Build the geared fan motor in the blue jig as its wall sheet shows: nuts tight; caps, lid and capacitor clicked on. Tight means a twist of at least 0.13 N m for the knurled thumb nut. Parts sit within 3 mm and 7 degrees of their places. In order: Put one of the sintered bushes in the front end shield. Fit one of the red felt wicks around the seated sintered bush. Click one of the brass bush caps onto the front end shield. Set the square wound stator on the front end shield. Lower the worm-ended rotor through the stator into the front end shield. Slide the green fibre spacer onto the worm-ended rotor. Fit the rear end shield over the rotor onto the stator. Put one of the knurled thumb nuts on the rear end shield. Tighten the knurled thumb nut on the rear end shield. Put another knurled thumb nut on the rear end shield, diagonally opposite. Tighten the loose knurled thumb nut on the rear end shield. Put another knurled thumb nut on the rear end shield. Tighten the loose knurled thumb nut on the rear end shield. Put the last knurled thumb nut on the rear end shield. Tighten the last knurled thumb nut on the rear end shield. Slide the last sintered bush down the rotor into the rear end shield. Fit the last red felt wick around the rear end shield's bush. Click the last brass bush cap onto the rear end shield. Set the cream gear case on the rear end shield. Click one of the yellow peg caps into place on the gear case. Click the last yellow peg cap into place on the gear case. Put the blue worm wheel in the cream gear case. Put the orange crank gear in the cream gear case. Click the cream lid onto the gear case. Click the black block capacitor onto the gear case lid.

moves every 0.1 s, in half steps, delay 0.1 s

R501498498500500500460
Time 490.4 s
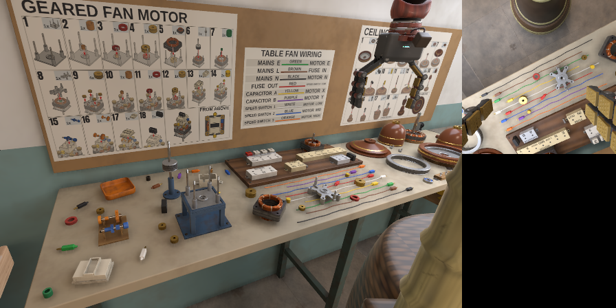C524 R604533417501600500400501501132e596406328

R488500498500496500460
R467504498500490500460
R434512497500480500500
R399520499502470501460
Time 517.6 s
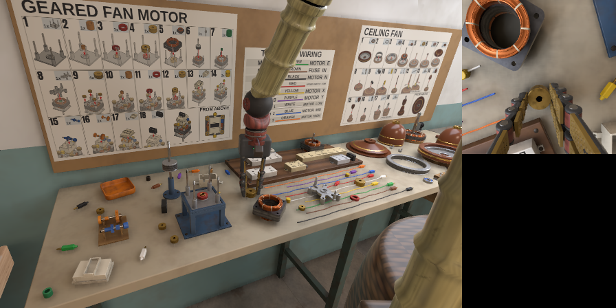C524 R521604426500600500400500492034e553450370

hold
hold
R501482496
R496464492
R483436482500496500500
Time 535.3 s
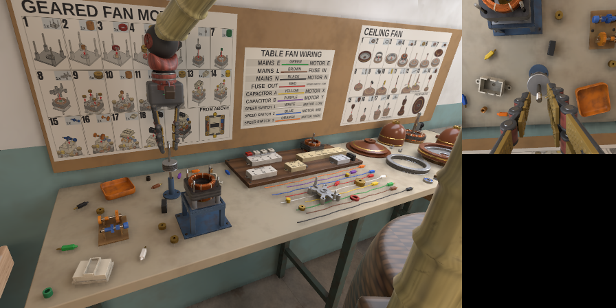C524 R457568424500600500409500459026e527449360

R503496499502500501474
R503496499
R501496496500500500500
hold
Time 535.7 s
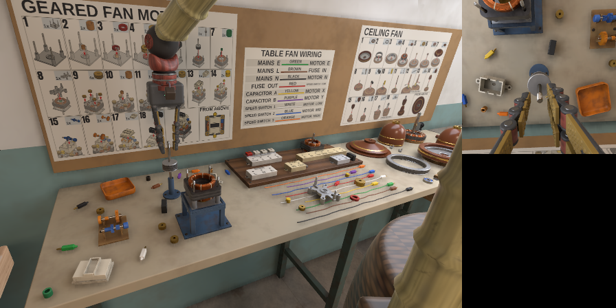C524 R458568424500600500409500459026e527449360

R503496499
hold
hold
hold
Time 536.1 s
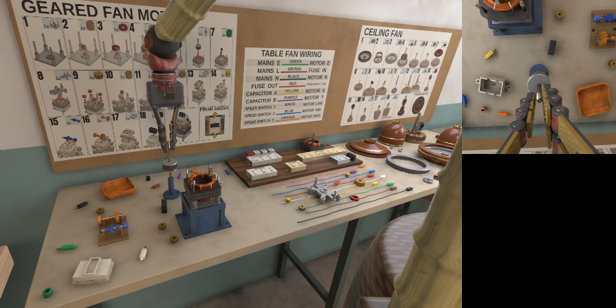C524 R458568424500600500409500459008e527449360

hold
hold
hold
hold
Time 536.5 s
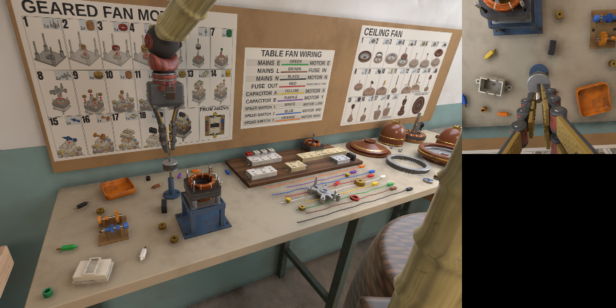C524 R458568424500600500409500459007e527449360

R503482497
R501466496
R501440498
R503424497
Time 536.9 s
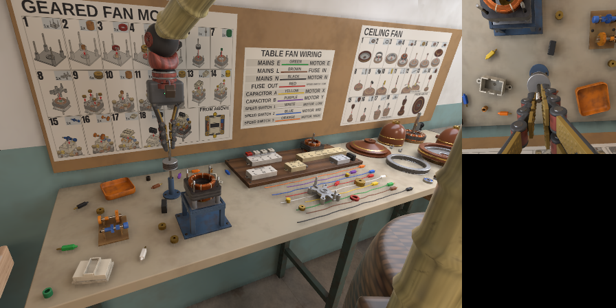C524 R458565424500600500409500459007e528447359

R503412497
R503410497
R508412490
R520414477
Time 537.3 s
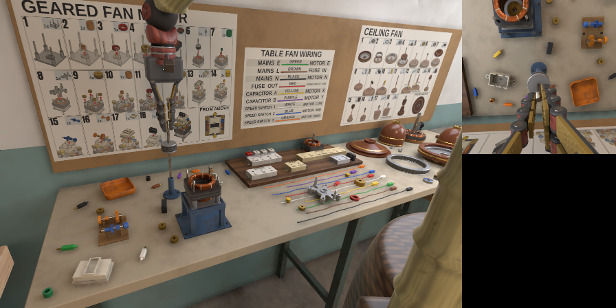C524 R458549424500600500409500459007e531441356

R540416454
R560422433
R574432415
R580444408
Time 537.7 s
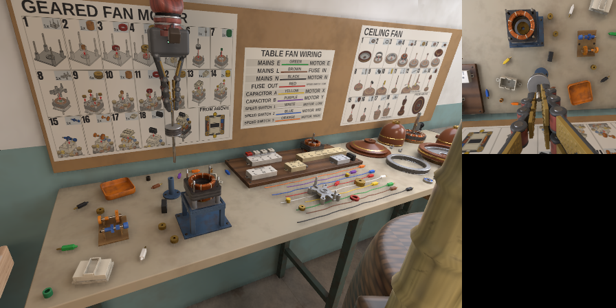C524 R465534416499600501409500459007e540428347

R578464408
R574490415497500497500
R556520438
R536546461
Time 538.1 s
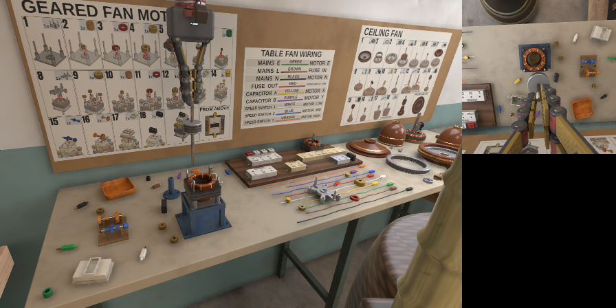C524 R481526397499600501409500459007e554414333

R516560482
R506560494
R503544497
R504530495
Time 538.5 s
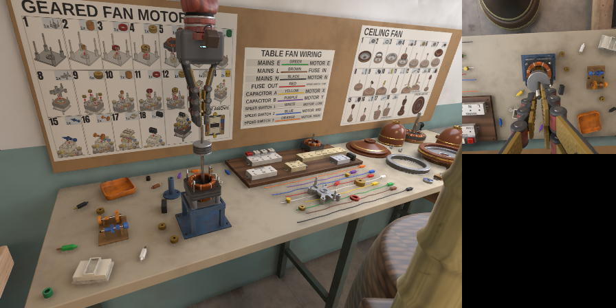C524 R485538393500600500409500459007e554416333

R504510495
hold
hold
hold
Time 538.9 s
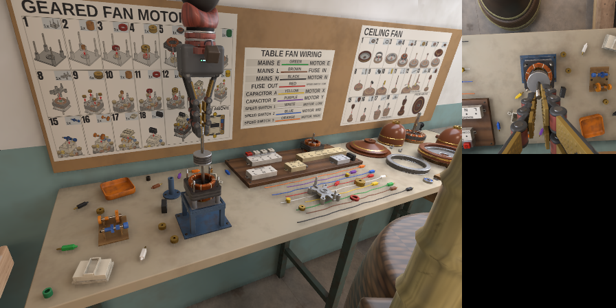C524 R485543392500600500409500459007e553417333

R502498501502500501500
R502498501
R503502499502500501500
R503504499
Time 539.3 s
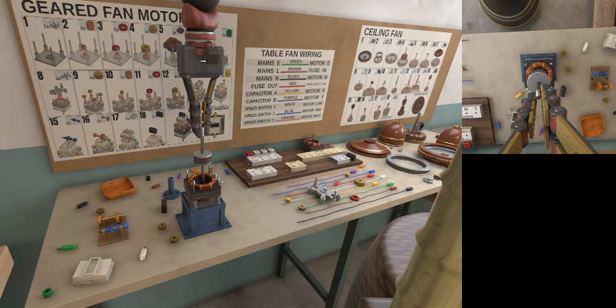C524 R485543393500600501409500459007e553417334

R503506499
R503502499
R503498497
hold
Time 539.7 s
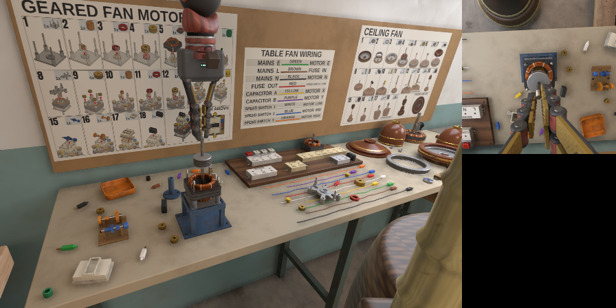C524 R485545393500600501409500459007e552418334

hold
hold
R501504498
R501514498
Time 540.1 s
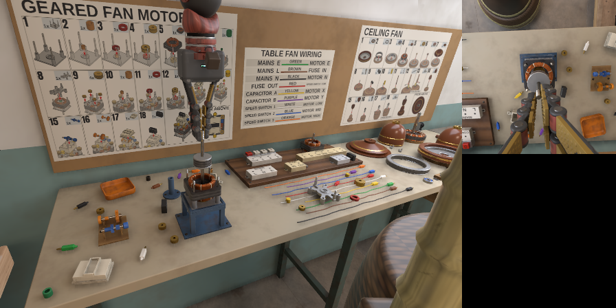C524 R485545393500600501409500459007e552417334

R503524499
R503528499
R503532497
R503534497
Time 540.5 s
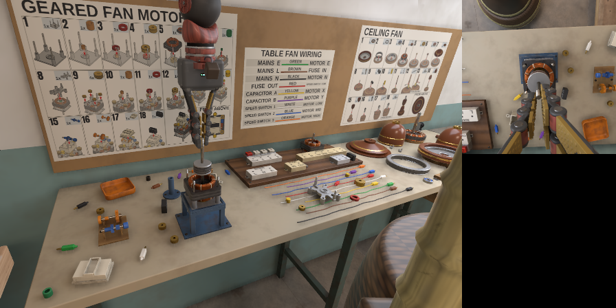C524 R485551393500600501409500459007e550420336

R503534497
R503534499
R503530499
R503524499
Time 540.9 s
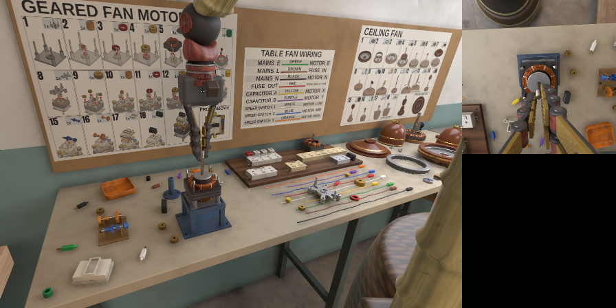C524 R485559393500600501409500459007e547423338

R503514497
R503506497
hold
hold
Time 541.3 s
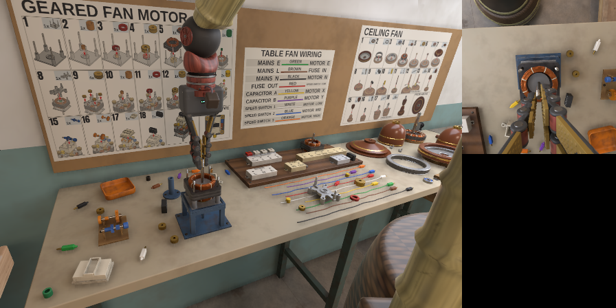C524 R485564393500600501409500459007e546425340

hold
R503496499500500500515
hold
hold
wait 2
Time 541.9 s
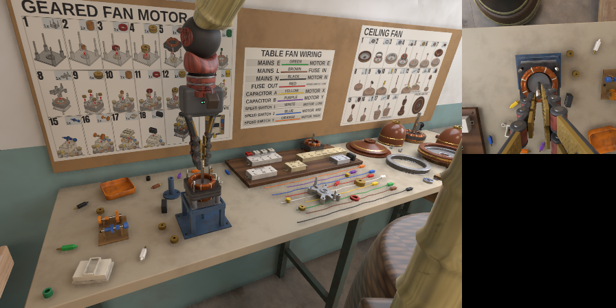C524 R485564393500600501409500459010e545425340

R501498496
hold
hold
hold
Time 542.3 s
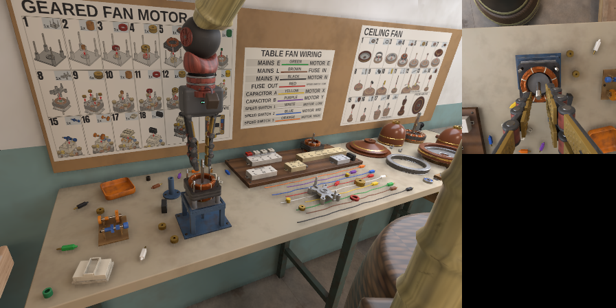C524 R485564393500600501409500459022e545425340

hold
R503484499
R503468499
R501444496
R499434491500500500508
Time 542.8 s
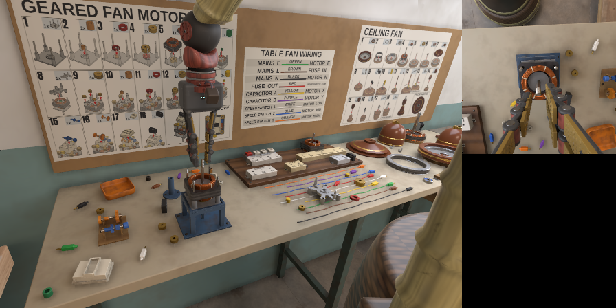C524 R485561393500600501409500459022e546424339

R482444479500502500500
R462470462500506500500
R438508444500510500500
R422538430498512499500
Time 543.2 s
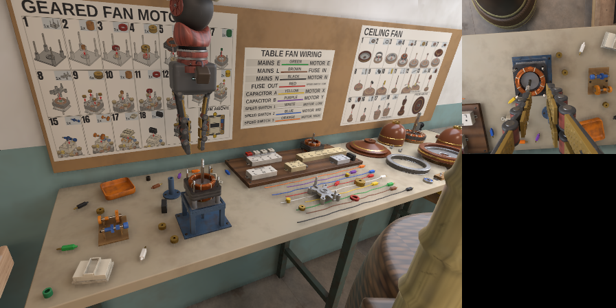C524 R479552388499600502408500461026e548420334

R418556423498512499500
R418558421499512502500
R420558422499512502500
R418556421499514502500
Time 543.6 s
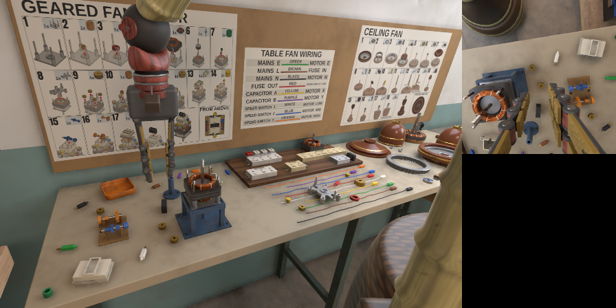C524 R461564372500600501405501470030e536427332

R418560423499514502500
R416560422499512502500
R418560423499512504500
R416558422499512504500
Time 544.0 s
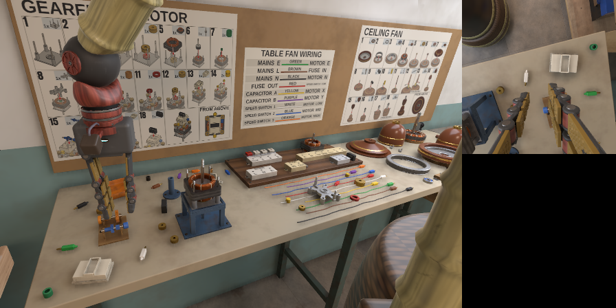C524 R444577356501600501402501479030e521437327

R418558423499512504500
R418558423499512502500
R424560429499512502500
R434558438499510504500
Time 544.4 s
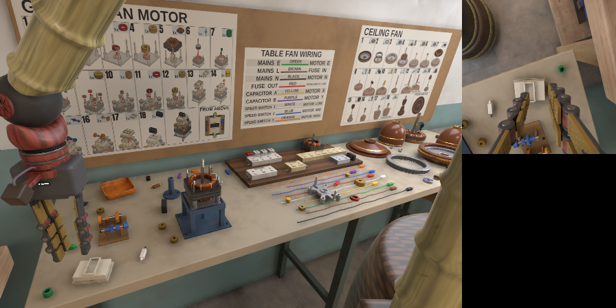C524 R426589341501600501401501488030e507451321

R457546459499508504500
R478530478
R492512491
hold
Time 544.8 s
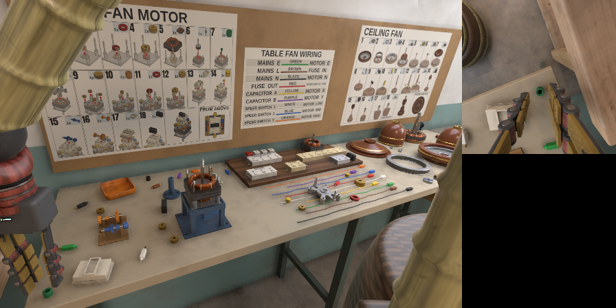C524 R418599333501600500400501492030e499462317

hold
hold
R500508500
R500518500
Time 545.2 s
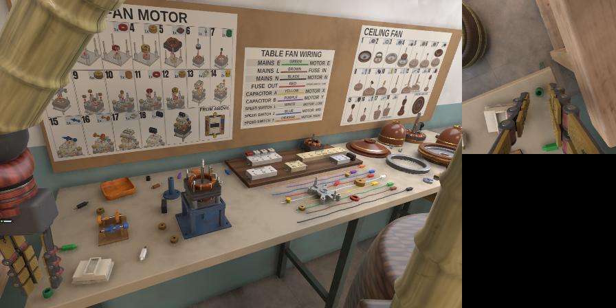C524 R417599333500600500400500492030e499462317

R503522499
R503516499
R503508499
hold
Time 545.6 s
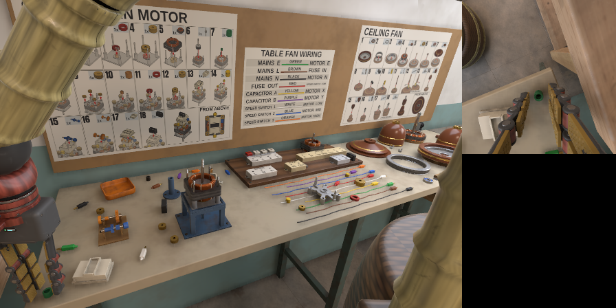C524 R417604333500600500400500492030e497465317

hold
R503496497500500500470
hold
hold
hold
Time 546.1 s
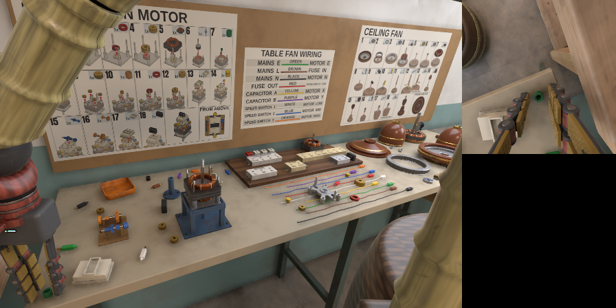C524 R417604333500600500400500492030e497466317

hold
hold
hold
hold
